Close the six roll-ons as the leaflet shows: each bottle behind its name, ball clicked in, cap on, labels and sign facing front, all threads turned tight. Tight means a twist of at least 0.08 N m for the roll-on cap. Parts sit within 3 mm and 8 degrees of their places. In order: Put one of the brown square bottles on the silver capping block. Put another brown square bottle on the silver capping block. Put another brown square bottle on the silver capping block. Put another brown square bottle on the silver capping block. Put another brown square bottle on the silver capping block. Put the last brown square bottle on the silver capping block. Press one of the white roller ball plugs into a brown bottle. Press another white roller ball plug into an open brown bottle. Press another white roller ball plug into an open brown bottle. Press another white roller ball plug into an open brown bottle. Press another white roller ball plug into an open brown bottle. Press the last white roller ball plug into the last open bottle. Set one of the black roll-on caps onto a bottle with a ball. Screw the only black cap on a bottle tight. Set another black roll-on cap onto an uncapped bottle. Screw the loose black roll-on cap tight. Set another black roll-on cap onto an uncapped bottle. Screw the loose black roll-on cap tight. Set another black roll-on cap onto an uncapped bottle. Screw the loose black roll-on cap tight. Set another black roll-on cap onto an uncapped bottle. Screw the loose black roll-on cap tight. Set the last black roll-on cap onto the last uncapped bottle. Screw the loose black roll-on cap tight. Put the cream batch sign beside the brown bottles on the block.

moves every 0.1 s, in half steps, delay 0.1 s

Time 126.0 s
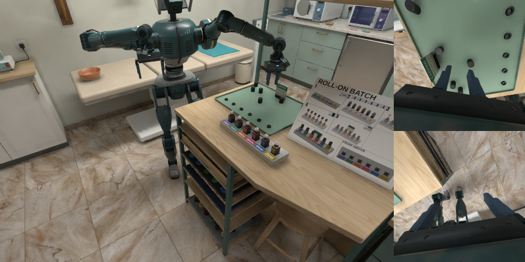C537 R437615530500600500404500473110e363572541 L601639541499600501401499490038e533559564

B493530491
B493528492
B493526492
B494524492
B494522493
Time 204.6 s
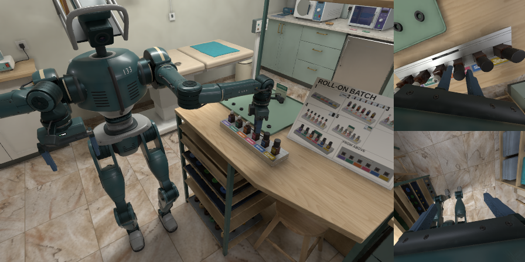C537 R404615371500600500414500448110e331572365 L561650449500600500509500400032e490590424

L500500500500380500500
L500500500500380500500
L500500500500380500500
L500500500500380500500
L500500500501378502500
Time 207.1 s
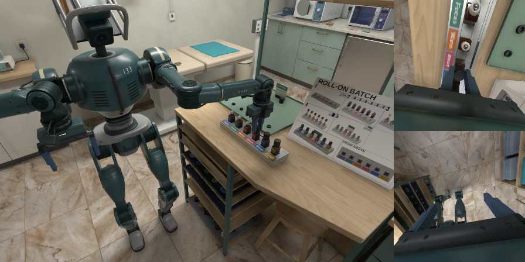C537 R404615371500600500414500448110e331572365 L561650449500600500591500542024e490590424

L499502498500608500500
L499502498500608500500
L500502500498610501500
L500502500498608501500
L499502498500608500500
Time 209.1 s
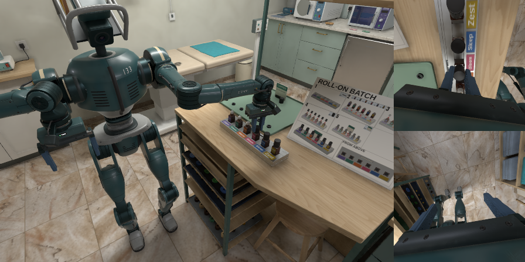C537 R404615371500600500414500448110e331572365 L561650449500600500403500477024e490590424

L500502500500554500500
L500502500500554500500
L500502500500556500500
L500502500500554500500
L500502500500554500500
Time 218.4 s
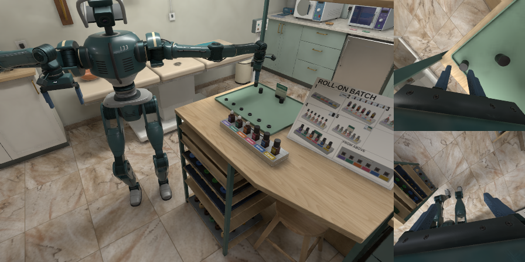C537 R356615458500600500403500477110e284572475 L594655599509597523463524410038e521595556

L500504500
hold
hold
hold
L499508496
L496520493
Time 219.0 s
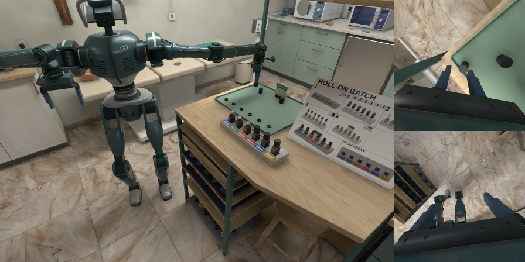C537 R356615458500600500403500477110e284572475 L594656599509597523463524410038e521596556

L496532493
L499536496
L500528500
L501518502
L500512500
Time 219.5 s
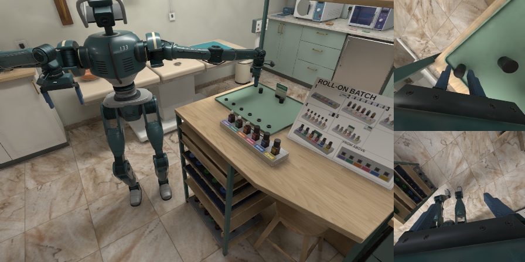C537 R356615458500600500403500477110e284572475 L594664598509597523463524410038e521599555

L500508500
hold
hold
hold
L500500500499500498462
hold
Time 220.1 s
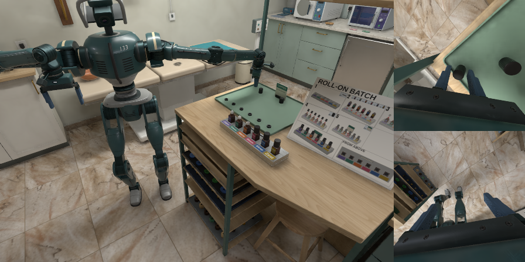C537 R356615458500600500403500477110e284572475 L594665598509597523463524410038e521600556

hold
hold
hold
hold
L500494500
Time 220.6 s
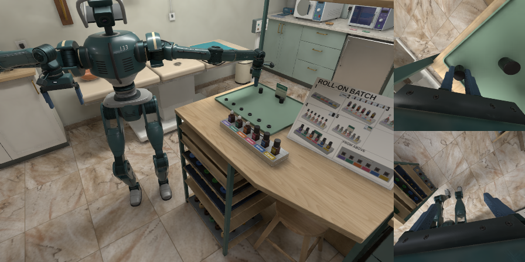C537 R356615458500600500403500477110e284572475 L594665597510597522463524410024e521600555

L500480500
L497458492
L494430481
L485416456494498502500
L475418426483492506500
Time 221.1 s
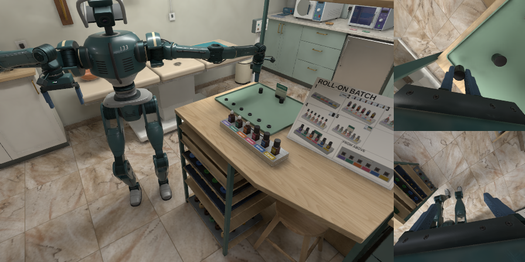C537 R356615458500600500403500477110e284572475 L593654595510597522464524410024e521596551

L469430401475476508500e488466445
L466444387473452507500
L464460379474436505500
L461470378480428504500
L460476376489428504500
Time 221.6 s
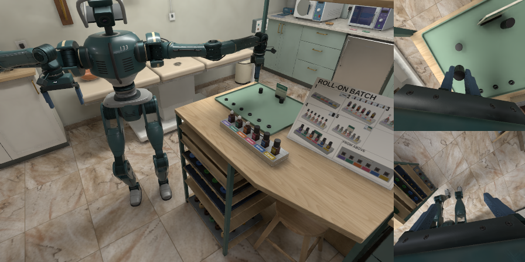C537 R356615458500600500403500477110e285572475 L585639571503600504492504400024e517586534

L463482377495428504500
L463488377499428503500
L464494379501428502500
L464496379500428500500
L464498381500428500500
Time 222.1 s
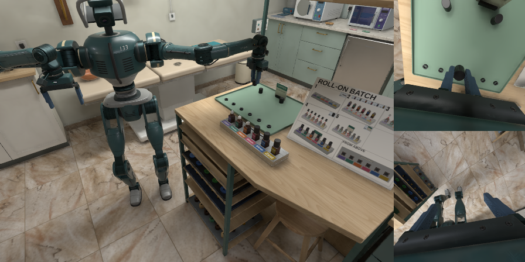C537 R356615458500600500403500477110e285572475 L575635535501600500561500421024e505584512

L464498379498426501500
L464500379498426501500
L465500379498428501500
L465500379501428502500
L465498379501426502500
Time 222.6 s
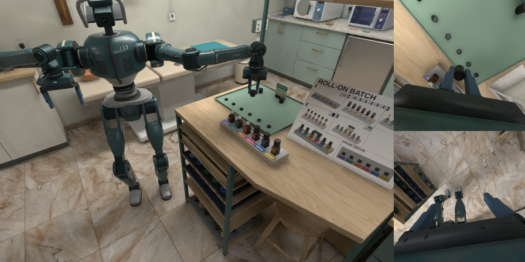C537 R356615458500600500403500477110e284572475 L565634503501600500597499475024e491584498

L463498377498426501500
L464500379497426499500
L466502387500426500500
L472508404498426501500
L478516423498426501500
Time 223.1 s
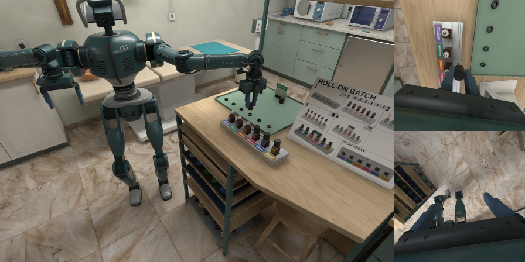C537 R356615458500600500403500477110e284572475 L555635471500600501591499541024e484585493

L486520446498434501500
L492520471498448501500
L498516488498468501500
L501510496500486500500
L502506499
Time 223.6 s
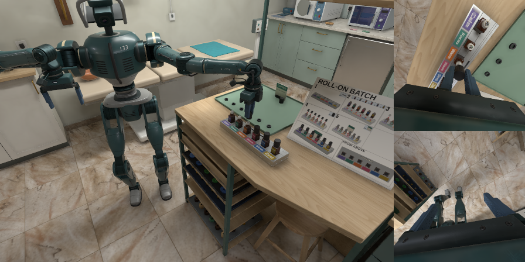C537 R356615458500600500403500477110e284572475 L552639461500600500564500577024e484587493

hold
hold
hold
L496508501
L492518503
L492526501
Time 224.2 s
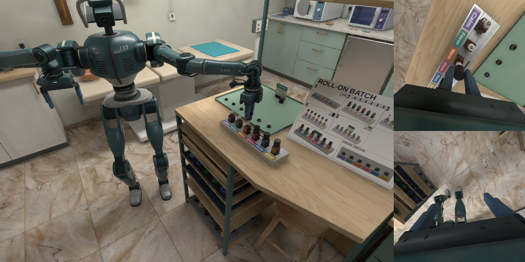C537 R356615458500600500403500477110e284572475 L552641461500600500563500577024e484588493

L497528499
L500524500
L501520502
L500514500
L500510500
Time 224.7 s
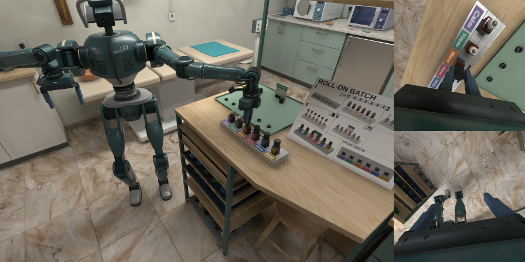C537 R356615458500600500403500477110e284572475 L551647462500600500563500577024e483591492

hold
L500508500502508499500
L500508500502548499500
L500508500503594501500
L500508500503618501500
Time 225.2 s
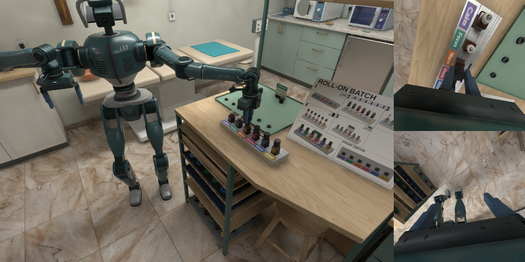C537 R356615458500600500403500477110e284572475 L551648461501600500579500561024e483592492

L500502500500620500500
L500502500500618500500
L497502499500620500500
L497502499501622502500
L497502499501622502500
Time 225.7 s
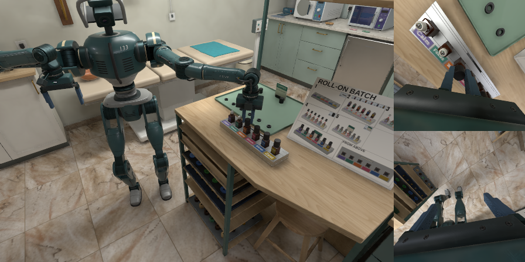C537 R356615458500600500403500477110e284572475 L552648462501600500590499457024e483592492

L497502497501622502500
L495500497501622502500
L496500499501620504500e501508504
L496502499501620504500
L496502501503620501500
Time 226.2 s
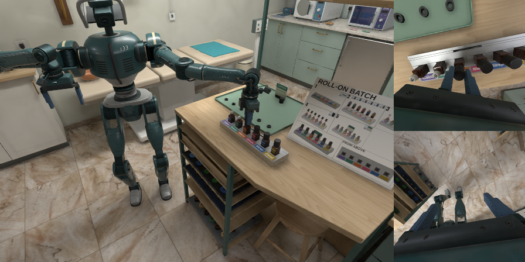C537 R356615458500600500403500477110e284572475 L552648461501600500503500400024e483593492

L496502501503622501500
L496502501503620501500
L496502501503620501500
L497502503501620502500
L497502503503620503500
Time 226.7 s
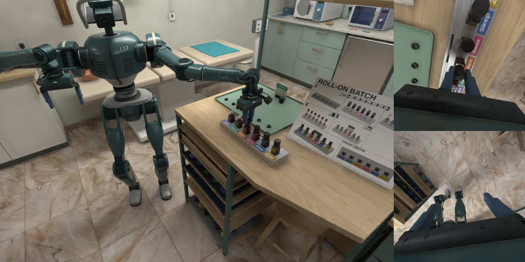C537 R356615458500600500403500477110e285572475 L552648461502600500417501444024e482593492

L496500501503620503500
L498500501503620501500
L496500501503620501500
L496500501503622501500
L496500501503620503500
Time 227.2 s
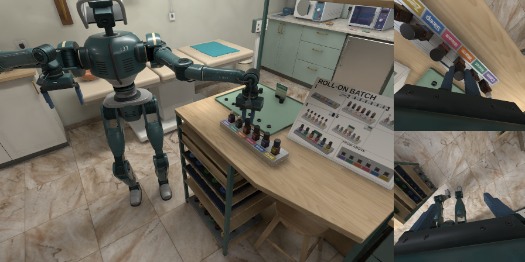C537 R356615458500600500403500477110e285572475 L552649461502600500418502557024e482593492

L496500501503622503500
L497500503503622503500
L497500503503614503500
L499500503501570502500
hold
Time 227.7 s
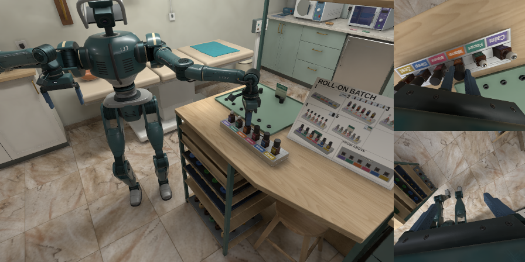C537 R356615458500600500403500477110e285572475 L552649461501600500508500600024e483594492

L498500501501504502500
L498500501503500501500
hold
L499500503501492502510
L499500503501454502508
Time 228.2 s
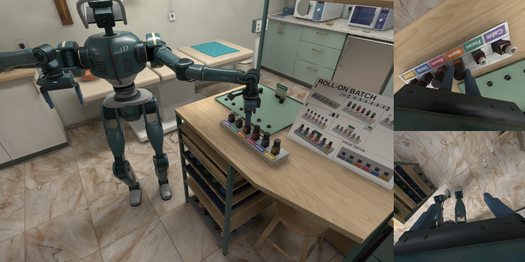C537 R356615458500600500403500477110e285572475 L552649461501600500513500599024e483594492

L499500503501412502500
L500500500500390500500
L500500500498386501500
L500500500498386501500
L500498500500386500500
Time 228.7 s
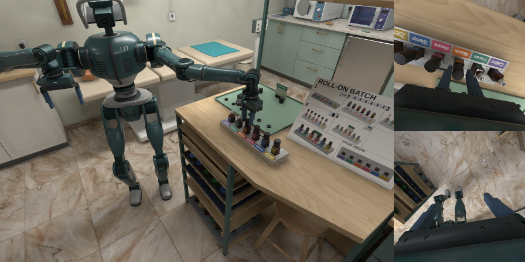C537 R356615458500600500403500477110e285572475 L552649462500600500435500576032e483593492

L500500500500386500500
L500500500500388500500
L500500500498388501500
L500500500498386501500
L499500498500388500500
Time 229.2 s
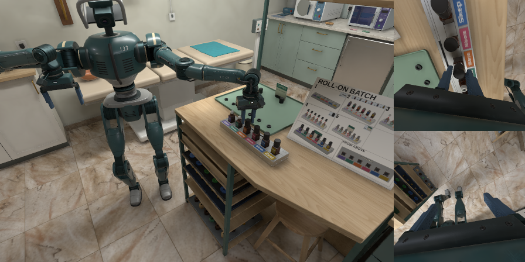C537 R356615458500600500403500477110e285572475 L552649462500600500402500481032e483593492

L499500498500388500500
L500500500500388500500
L500500500500386500500
L501500502500386500500
L501500502500386500500
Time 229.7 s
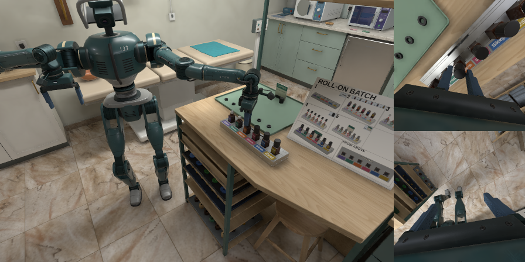C537 R356615458500600500403500477110e285572475 L552649461500600500466500406032e483593492

L500500500500388500500
L499500498500388500500
L500500500500386500500
L500500500500386500500
L500500500500388500500
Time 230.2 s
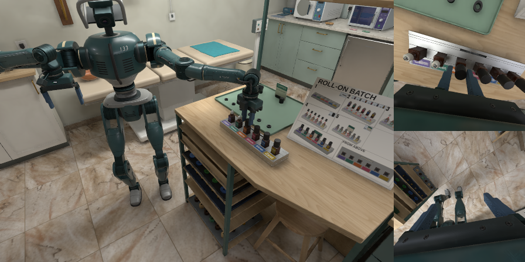C537 R356615458500600500403500477110e285572475 L552649462500600500564500423032e483593492

L500500500500388500500
L500500500500386500500
L500500500500388500500
L500500500500386500500
L500500500498388501500
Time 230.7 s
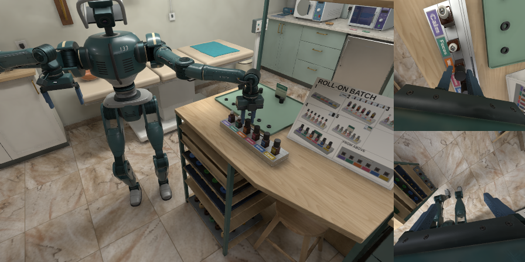C537 R356615458500600500403500477110e285572475 L551649462500600500599500516032e483593492

L500500500497386499500
L500500500500394500500
L500500500500432500500
L500500500500474500500
hold
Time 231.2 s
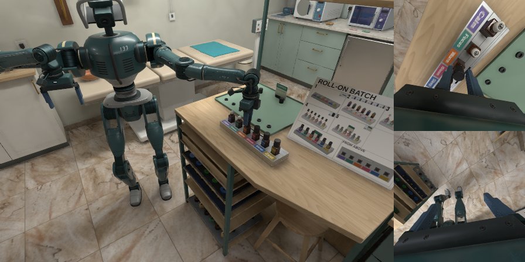C537 R356615458500600500403500477110e285572475 L552649462501600500555500583032e483592492

hold
L500500500500550500468
L500500500500600500500
L500500500500620500500
L499500498500620500500
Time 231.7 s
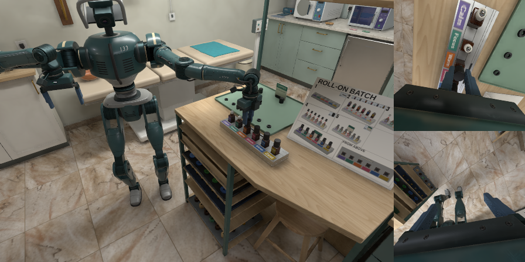C537 R356615458500600500403500477110e285572475 L552649462501600500587500550024e483592492

L499500498500622500500
L497500499500622500500
L497500499501622502500
L497500497503620501500
L495500497501622502500
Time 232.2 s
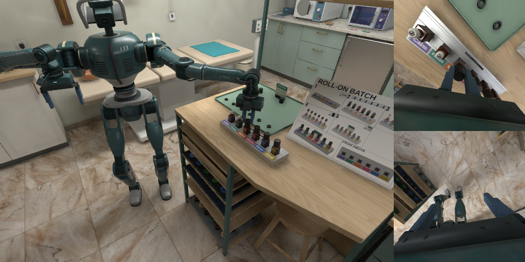C537 R356615458500600500403500477110e285572475 L552649462501600500583499444024e483592492

Re499500498 L494500500501622502500e500508500
L494502500501622502500
L496502501503622501500
L496502501503620503500
L496502501503622503500
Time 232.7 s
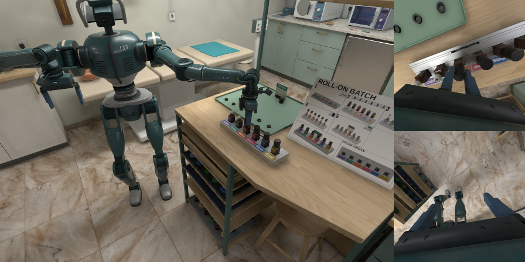C537 R356615458500600500403500477110e284572475 L552649461502600499486500401024e482593492

L496502501503622501500
L496502501501620502500
L499502503501622502500
L499502503503622501500
L496502501503622501500
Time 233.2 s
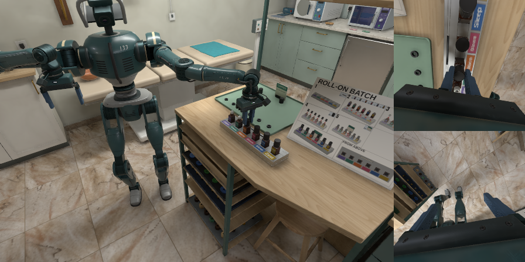C537 R356615458500600500403500477110e284572475 L552649461501600499405501469024e483594492

L496502501503622501500
L496502501503620503500
L496502501503622503500
L496502501501622504500
L497500503501622504500
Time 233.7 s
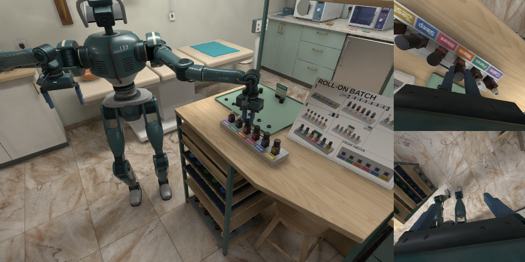C537 R356615458500600500403500477110e284572475 L552649461502600500430501572024e483594492

L497500503503620501500
L496500501503614501500
L496500501503574501500
hold
L499500503501504502500
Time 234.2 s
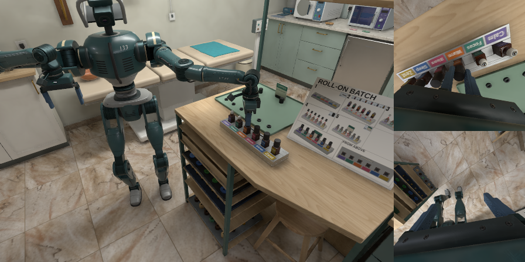C537 R356615458500600500403500477110e284572475 L552649461501600500511500599024e483594492

hold
hold
L499500503501450502510
L499500503501400502508
L500500500500380500500
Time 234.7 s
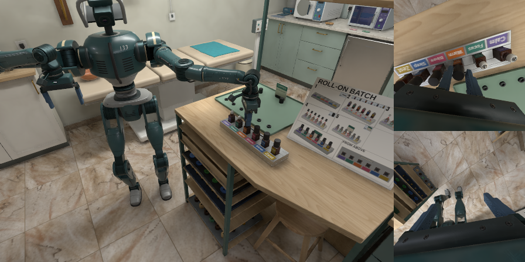C537 R356615458500600500403500477110e284572475 L552649462501600500488500599034e483594492

L500500500500378500500
L500500500498380501500
L500500500498378501500
L500500500500380500500
L500500500500380500500
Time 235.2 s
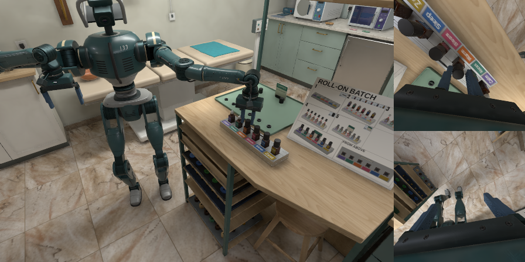C537 R356615458500600500403500477110e284572475 L551649462500600500406500533032e483594492

L500500500500380500500
L500500500500378500500
L500500500500378500500
L500500500497378499500
L500500500497378499500
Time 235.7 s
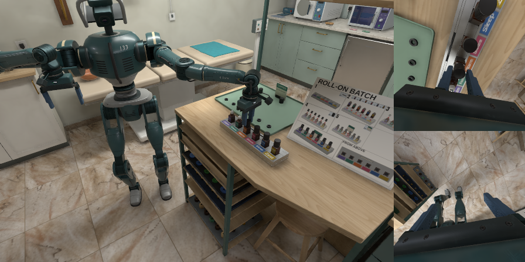C537 R356615458500600500403500477110e284572475 L552649462500600500429500430032e483593492

L499500498500380500500
L500500500500382500500
L500500500500378500500
L500500500500376500500
L500500500500380500500
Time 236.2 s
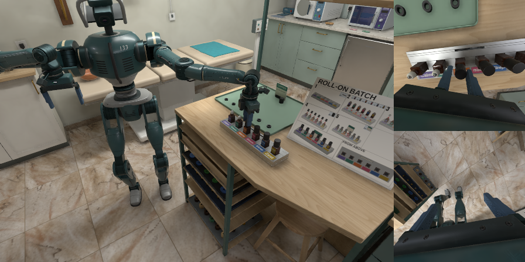C537 R356615458500600500403500477110e284572475 L551649461500600500531500405032e483593492

L500500500498380501500
L500500500498378501500
L500500500500378500500
L500500500500380500500
L500500500500380500500
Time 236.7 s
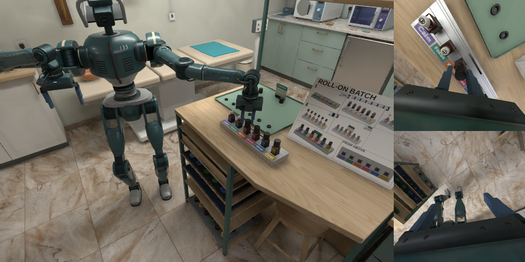C537 R356615458500600500403500477110e284572475 L551649461500600500599500485032e483593492

L500500500500378500500
L500500500500378500500
L500500500498388501500
L500500500498426501500
hold
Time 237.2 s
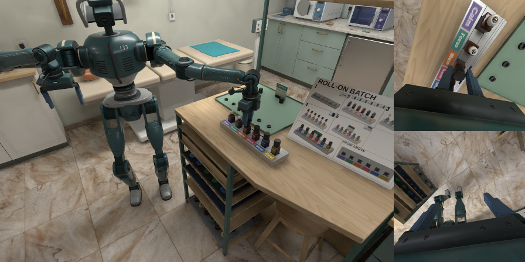C537 R356615458500600500403500477110e284572475 L551649462500600500562500578032e483592492

L500500500500496500500
hold
L500500500500508500468
L500500500500544500500
L500500500502584499500
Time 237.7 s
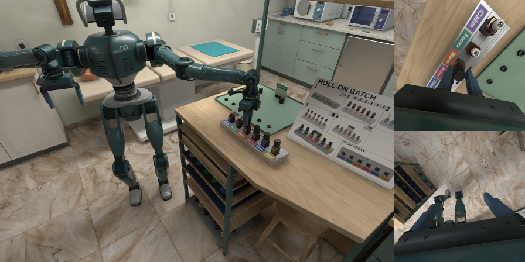C537 R356615458500600500403500477110e284572475 L551649461500600500560500580031e483592492

L500500500502604499500
L500500500500606500500
L498500501501608502500
L497500499501606502500
L497500499500606500500e497508499
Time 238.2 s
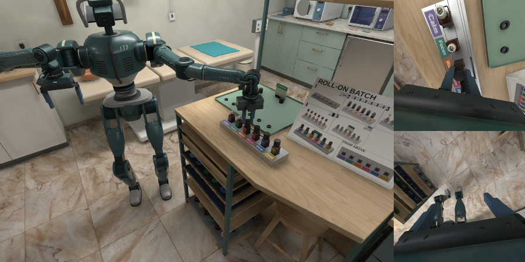C537 R356615458500600500403500477110e284572475 L552649462501600500600499495024e483592492

L497502499501608502500
L497502499501608502500
L496502499501606502500
L496502499501608502500
L494502500503608501500
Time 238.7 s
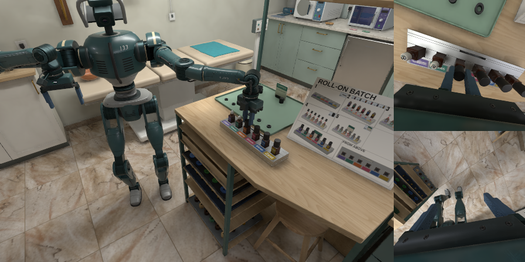C537 R356615458500600500403500477110e284572475 L552650462502600499551499414024e483593492

L494502500503608503500
L494502502503608503500
L496502501501608502500
L496502501501606502500
L498502501503608501500
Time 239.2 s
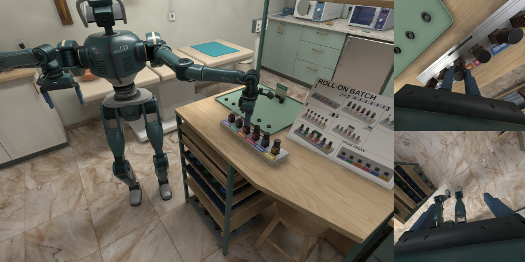C537 R356615458500600500403500477110e284572475 L552650461501600499457500410024e483594492

L498502501503606501500
L498502501501606502500
L498502501501604502500
L498502501501588502500
L496502501501568502500
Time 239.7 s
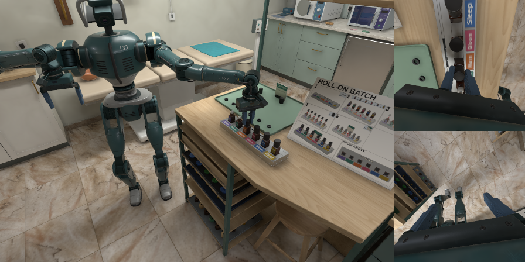C537 R356615458500600500403500477110e284572475 L552650461501600500403501475024e483594492

L496502501501558502500
L496502501501556502500
L496502501501556504500
L496502501503554503500
L496502501503554503500
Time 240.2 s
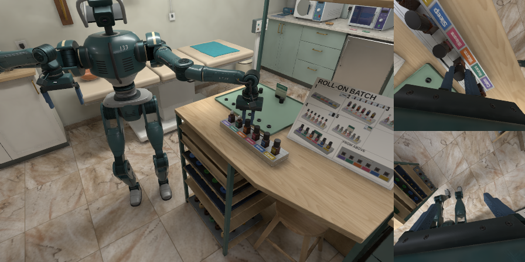C537 R356615458500600500403500477110e284572475 L552650461501600499406502535024e482594492

L496502501501554502500
L500500500500496500500
hold
hold
hold
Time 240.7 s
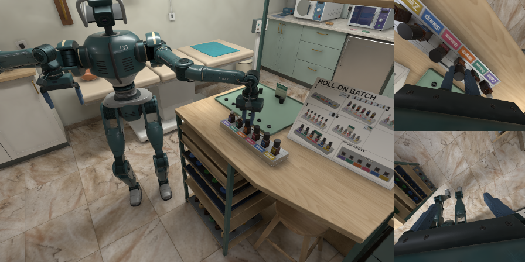C537 R356615458500600500403500477110e284572475 L552650461502600500412502548024e483594492

hold
L498500501500510500500
L500500500500522500500
L500500500500528500500
L500500500500526500500
L500500500500516500500
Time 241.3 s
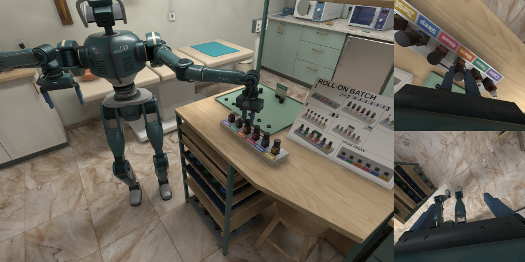C537 R356615458500600500403500477110e284572475 L552650461502600500420502561024e483594492

hold
hold
L501500502500504500514
hold
hold
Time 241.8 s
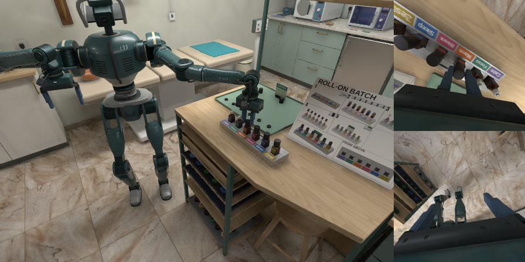C537 R356615458500600500403500477110e284572475 L552650461502600500423502564032e482594492

L499500498
L499492498
L500482500
L501468502501494502500
L501458504501482502500
